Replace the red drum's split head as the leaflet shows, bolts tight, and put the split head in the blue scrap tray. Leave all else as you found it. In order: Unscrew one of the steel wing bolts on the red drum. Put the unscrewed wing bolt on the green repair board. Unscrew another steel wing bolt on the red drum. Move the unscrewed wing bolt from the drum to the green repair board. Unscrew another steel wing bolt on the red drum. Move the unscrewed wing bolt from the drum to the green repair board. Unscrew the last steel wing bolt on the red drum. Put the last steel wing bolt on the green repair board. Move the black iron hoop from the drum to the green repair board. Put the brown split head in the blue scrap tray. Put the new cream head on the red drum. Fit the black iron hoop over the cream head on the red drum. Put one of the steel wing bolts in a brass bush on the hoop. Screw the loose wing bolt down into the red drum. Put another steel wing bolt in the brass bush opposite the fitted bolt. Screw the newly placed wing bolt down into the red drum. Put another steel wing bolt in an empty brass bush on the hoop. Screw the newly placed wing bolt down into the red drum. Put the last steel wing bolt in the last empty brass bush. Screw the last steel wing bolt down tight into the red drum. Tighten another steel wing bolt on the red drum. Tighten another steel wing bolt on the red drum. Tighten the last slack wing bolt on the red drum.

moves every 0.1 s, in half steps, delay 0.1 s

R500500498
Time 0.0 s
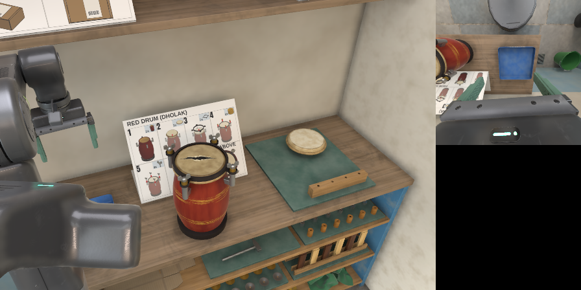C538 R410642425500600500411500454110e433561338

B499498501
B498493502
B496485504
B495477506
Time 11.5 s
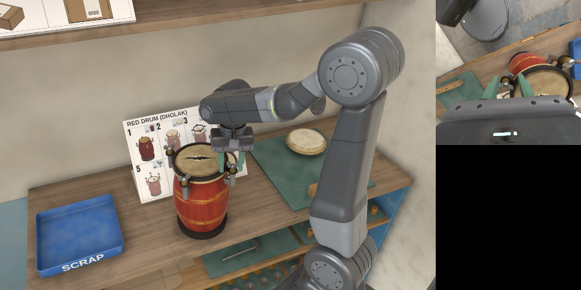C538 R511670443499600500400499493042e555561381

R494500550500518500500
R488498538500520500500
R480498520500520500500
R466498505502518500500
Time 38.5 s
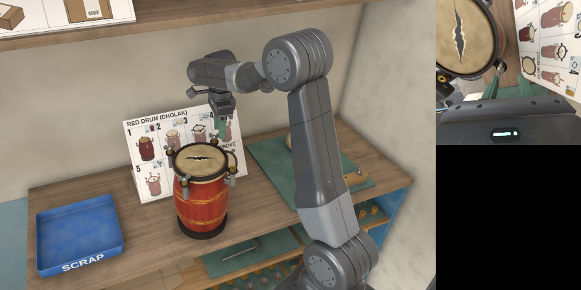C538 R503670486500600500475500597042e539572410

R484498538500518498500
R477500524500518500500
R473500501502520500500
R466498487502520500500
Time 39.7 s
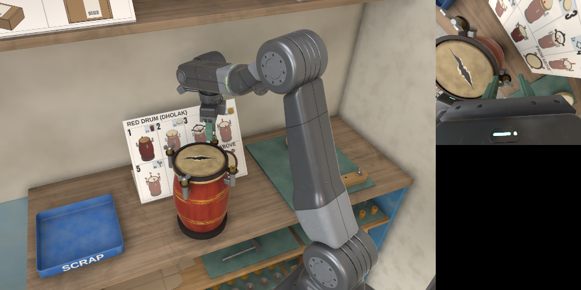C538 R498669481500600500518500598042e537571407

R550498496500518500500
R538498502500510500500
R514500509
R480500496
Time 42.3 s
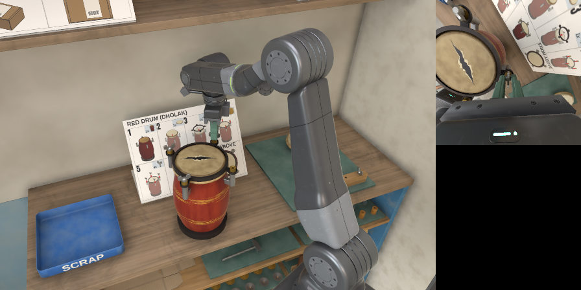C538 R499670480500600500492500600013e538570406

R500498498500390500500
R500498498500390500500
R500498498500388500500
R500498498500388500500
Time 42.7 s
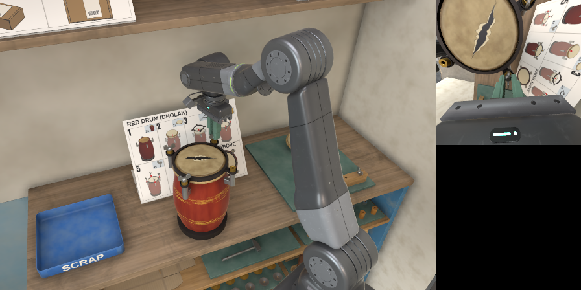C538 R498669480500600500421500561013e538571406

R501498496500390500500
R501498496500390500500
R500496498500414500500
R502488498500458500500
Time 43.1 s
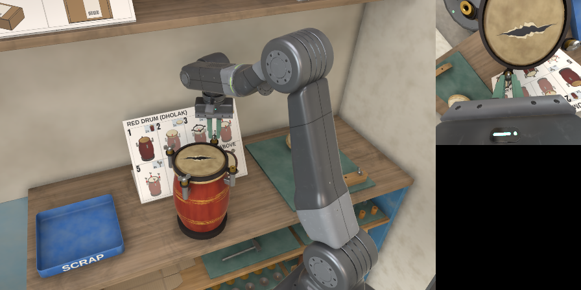C538 R498669480500600500401500484013e538570405

R502486498
hold
R500498498
hold
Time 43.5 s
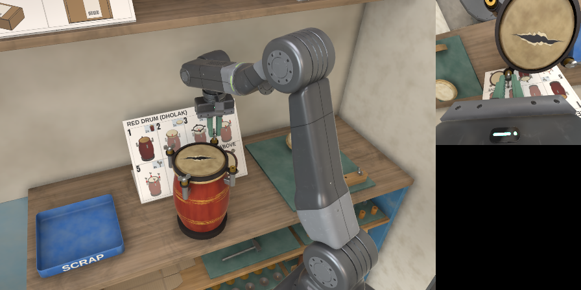C538 R498668480500600500403500474013e538570405

hold
R502486498
R502474498
R502472498
R505474497
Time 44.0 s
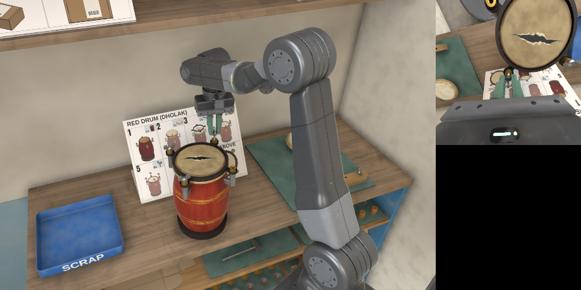C538 R499664480500600500403500475013e539569404

R518478500500496500500
R540484504500492500500
R576504509500492500500
R604524513500492500500
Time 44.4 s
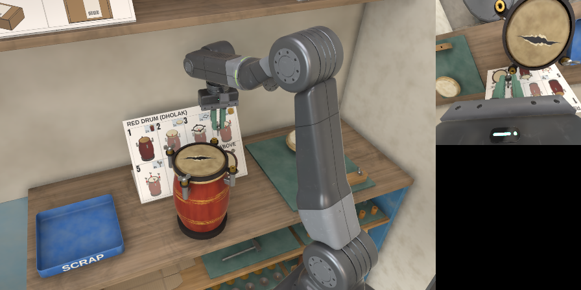C538 R505661480500600500404500471013e544568403

R617540516
R619546516500496498500
R618546514
R618546514500498498500
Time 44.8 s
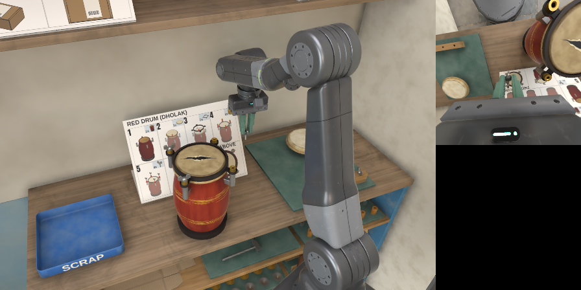C538 R530670484500600500406500467013e551567406

R618548514500498500500
R618550514500498500500
R618550514500498498500
R616548513
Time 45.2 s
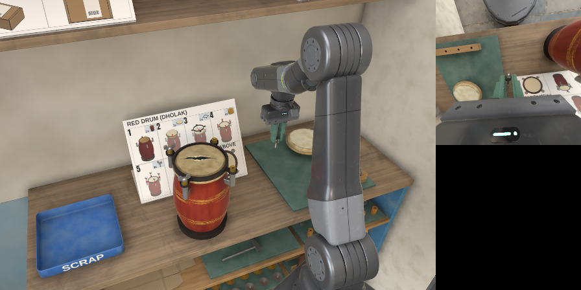C538 R556681488499600500406499466013e559569413

R616548511500498498500
R618548512
R618550514502498498500
R617550516502498498500
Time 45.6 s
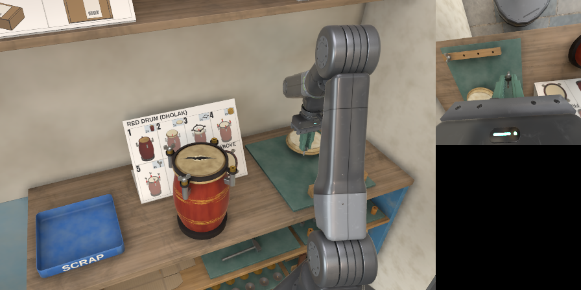C538 R581692491500600500407499465013e568574423

R618550514500498498500
R614550513500498498500
R606548511
R594546511500498500500
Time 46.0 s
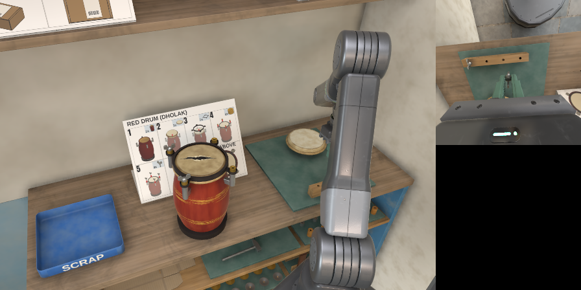C538 R606703495500600500407500463013e581582434

R570544508
R544542505
R520532502
R506522501
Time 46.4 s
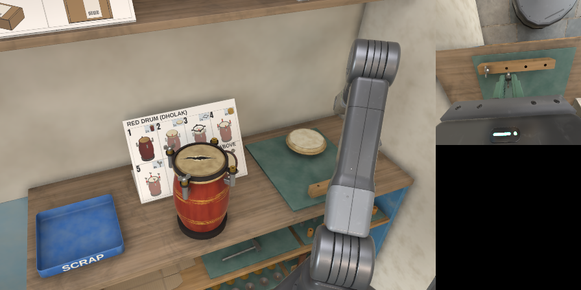C538 R620713497499600499407499462013e588589440

hold
hold
R498498498
hold
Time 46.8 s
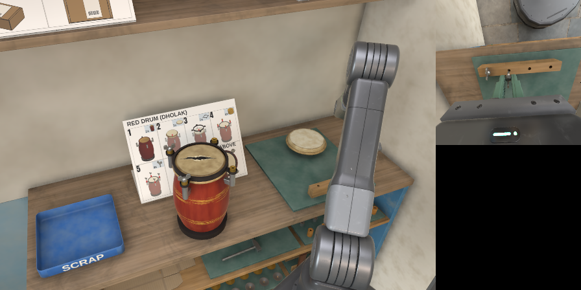C538 R620715497500600500407500462013e588589441

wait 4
R498498500
hold
hold
hold
R498508498
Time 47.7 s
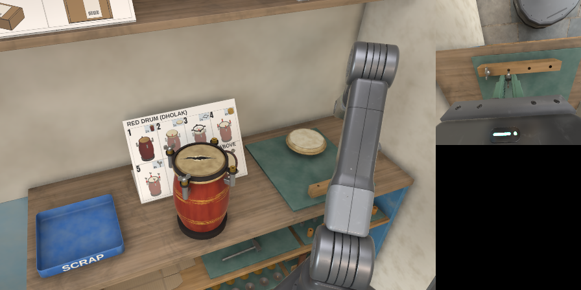C538 R620715497500600500407500462013e588590441

R498518498
R498522498
R498520498
R500516498
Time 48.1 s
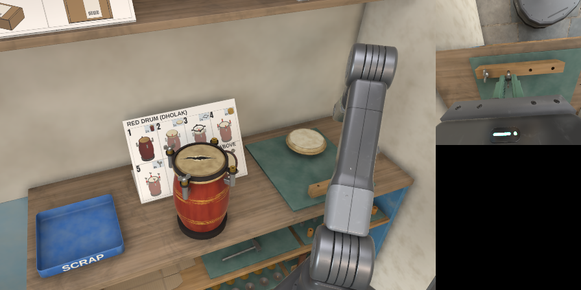C538 R620719497500600499407500462013e589592443

R500514500
hold
R498502498
hold
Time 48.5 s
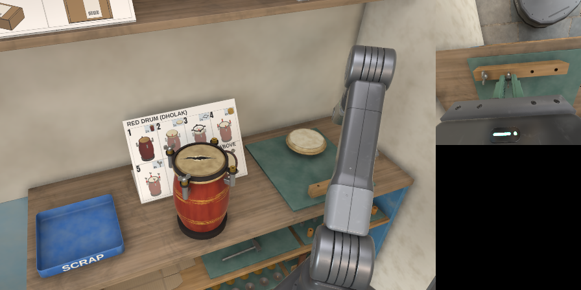C538 R620722497500600500407500462013e589593444

hold
R500518498
R500534498500500500515
R500526500
hold
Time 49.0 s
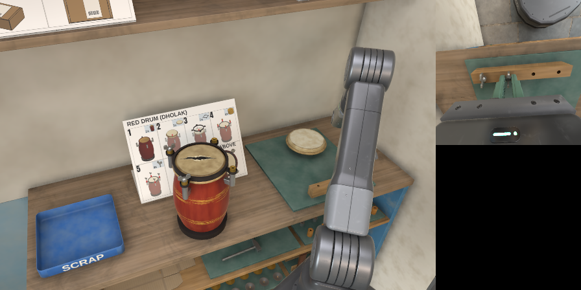C538 R620726497500600499407499462013e590596447

R498498498
R498494498
R498474498
R496454497502498500500
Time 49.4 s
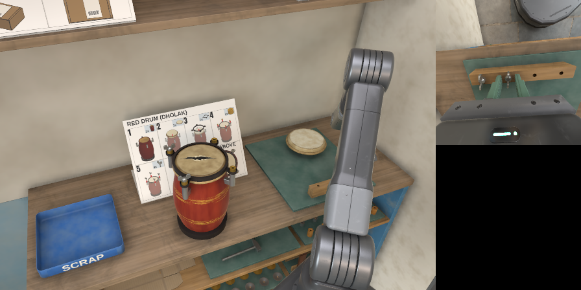C538 R620726497500600499407500462028e589595446

R486452491502492500500
R469458483500484500500
R442448472498474500500
R422432464500464500500
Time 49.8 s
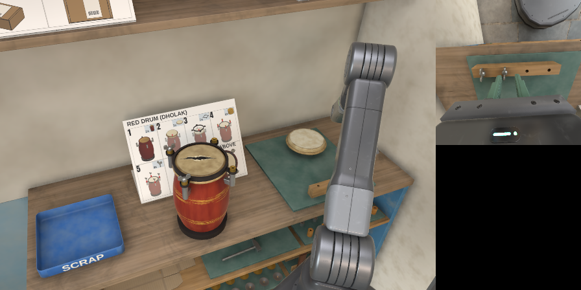C538 R615716495500600500411500454028e584586438

R413424458500460500500
R411422457500458500500
R410422459500458500500
R410422459500458500500
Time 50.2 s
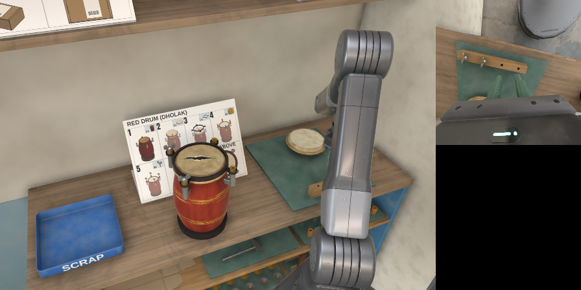C538 R596699486500600500429500430028e572573422

R411422457498458502500
R409424457498458502500
R407426457500458500500
R405428456500460500500
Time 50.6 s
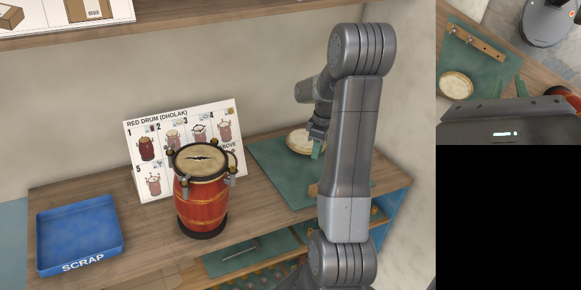C538 R577683477500600500455500411028e565565403

R403432456500462502500
R401438455500462502500
R399442453498464502500
R395448452498466502500
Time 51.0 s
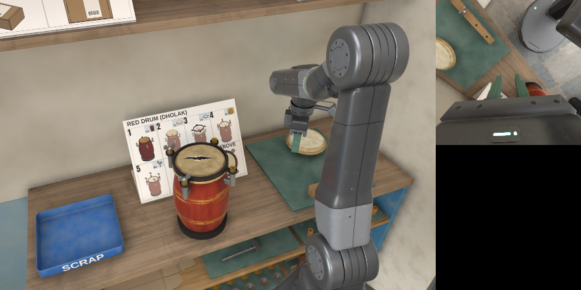C538 R556669467500600501482501402028e562561387

R393456454500470502500
R391462452500472502500
R388472451500476502500
R386482450500478500500
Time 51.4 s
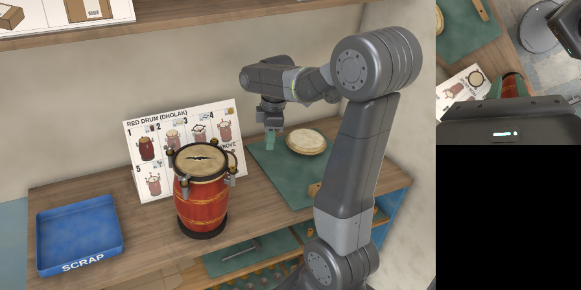C538 R533660456500600500505500400028e562560378

R384494450498482500500
R384502448498486502500
R384508450500488502500
R386510450500488502500
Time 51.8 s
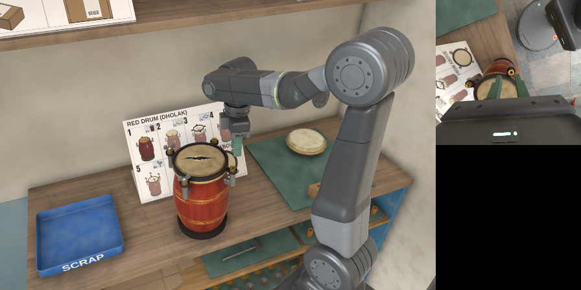C538 R508659445501600500517500402028e556560378

R393510452500488502500
R402512458500488502500
R421514466498486502500
R440516474498484502500
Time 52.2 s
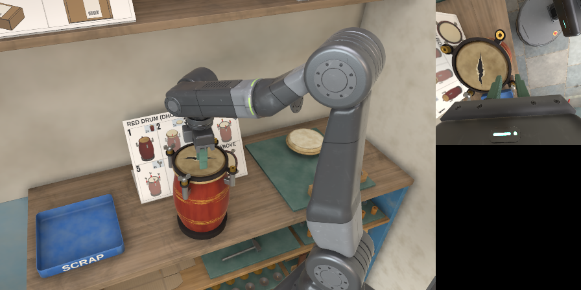C538 R486661435501600501527500404028e547562380

R460514484500488502500
R478510489500490502500
R491504496
hold
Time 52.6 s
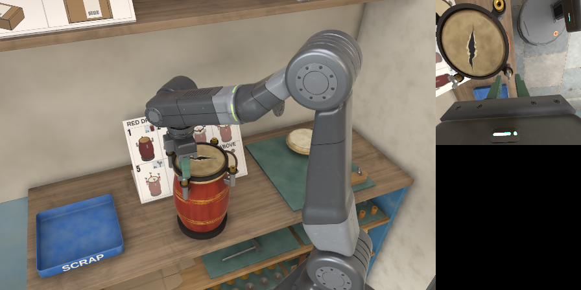C538 R478664432500600500536500407028e543563381

hold
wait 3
R502500498
R504500501
hold
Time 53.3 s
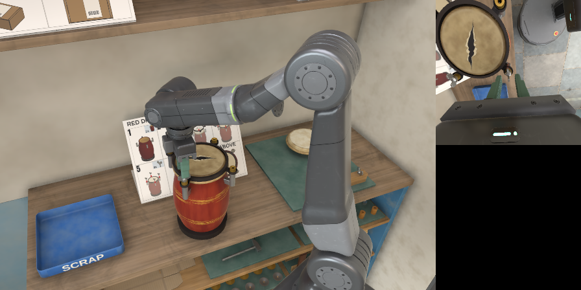C538 R478664432500600500536500407028e543563381

hold
hold
R502514498500500500497
R502526498
R502528498
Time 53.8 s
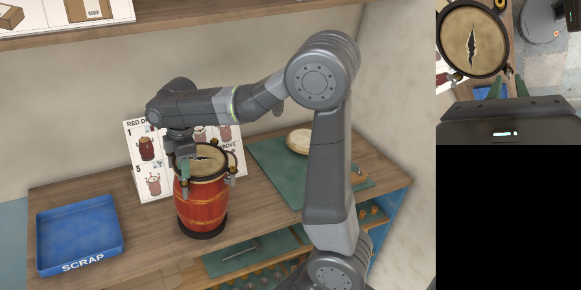C538 R479666432500600500535500407028e542563382

R502524498
R502514498
R502504498500500500475
hold
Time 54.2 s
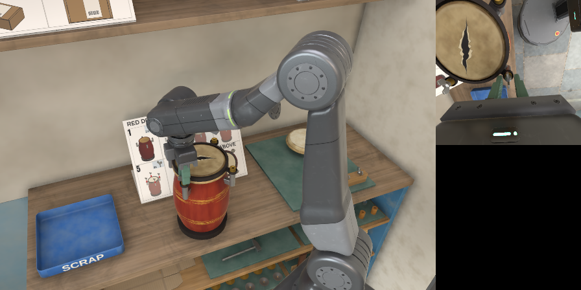C538 R479670432500600500536500407015e540564382

hold
hold
R502500498500492500500
R502500498500454500500
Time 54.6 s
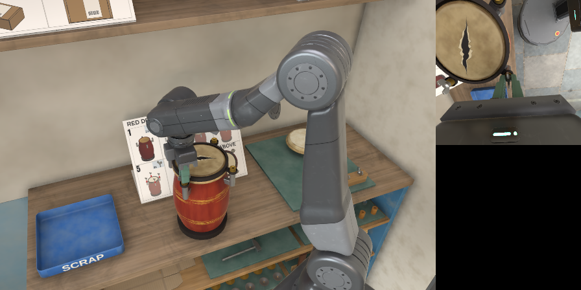C538 R479670432500600500538500407012e541564382

R502500498500412500500
R502500498500392500500
R502500498500388500500
R502500498500388500500
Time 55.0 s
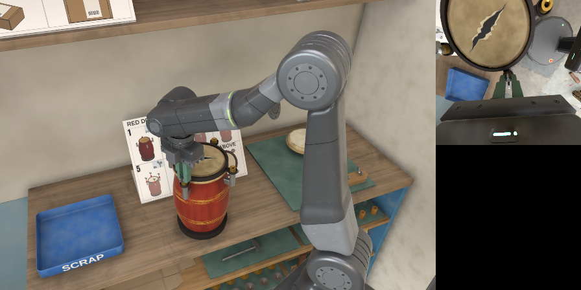C538 R479670432500600500590500457012e540564382

R502500498500390500500
R502500498500390500500
R502500498500396500530
R502500498500436500500
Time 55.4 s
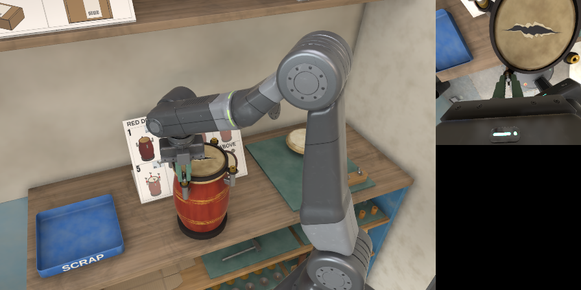C538 R479670432500600500593500536012e540564382

R502500498500478500500
hold
hold
hold
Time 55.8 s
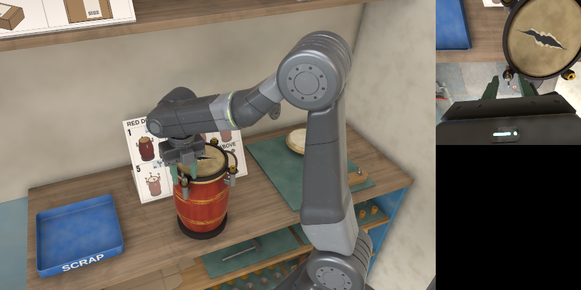C538 R479671432500600500589500545042e540564382

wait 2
R519498487
R538496475
R539496479500506500500
R532498494500516500500
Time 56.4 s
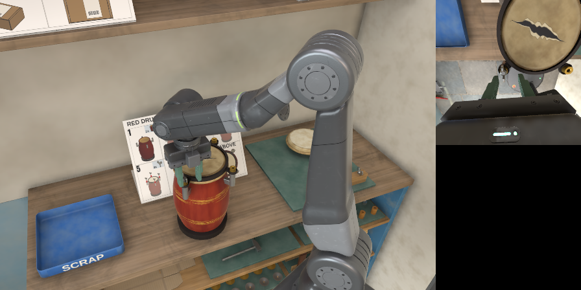C538 R484670428500600500590500543042e546562380

R533500511500520500500
R536498524500518500500
R523498527500518500500
R499498526500520500500
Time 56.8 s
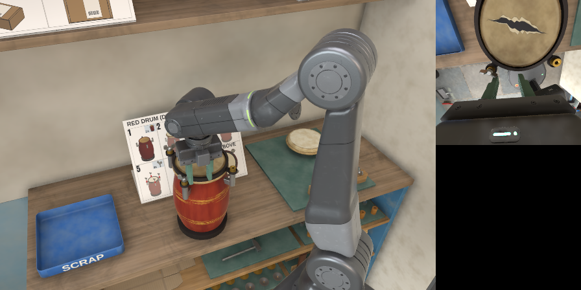C538 R490670432500600500595500530042e548562380

R487500534500520500500
R484500540500520500500
R482500527500520500500
R478498508500518500500
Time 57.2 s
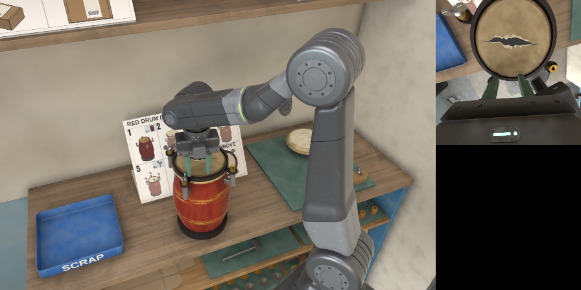C538 R487670439500600499599500515042e544563384

R467498489502518500500
R457498479502520500500
R473498470500520500500
R497500463500518500500
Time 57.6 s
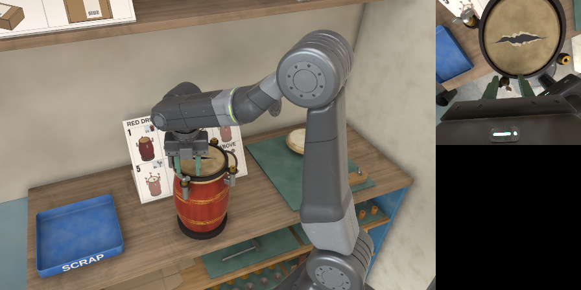C538 R480670435501600500600499501042e541564383

R507498455500518502500
R506498448500518502500
R510500459500518500500
R519500477500518500500
